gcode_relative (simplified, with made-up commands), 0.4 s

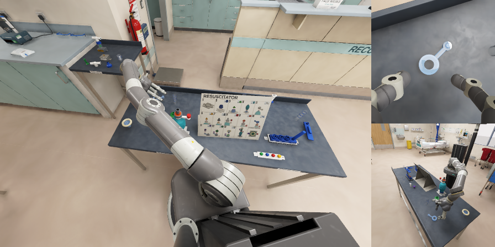R 818 243 97, 22 -30 -93, -68 -73 8, 65, tips 0 -48 176, 30 123 157, 0 39 178, -30 124 157. Base. Camera 10 142 782, 55 -12 -82, -21 -98 0

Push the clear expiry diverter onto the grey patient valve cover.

G91 G1 X9.1 Y1.0 Z-16.7 A1.0 B-0.2 C-0.8 S65.4
M100 (thumb) 0.0 3.9 -0.2
M100 (middle) 0.0 1.7 0.5
